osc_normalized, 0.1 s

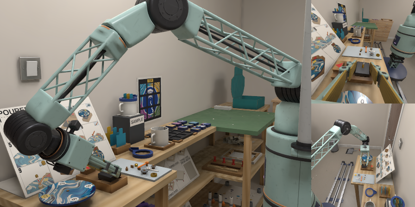R 528 552 866, 4 -84 -54, -100 -1 -7, 55. Camera -109 1240 1212, 54 -83 -14, -84 -54 -1

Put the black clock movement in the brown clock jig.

[-0.004, 0.004, -0.008, 0.000, 0.000, 0.000, 0.51]
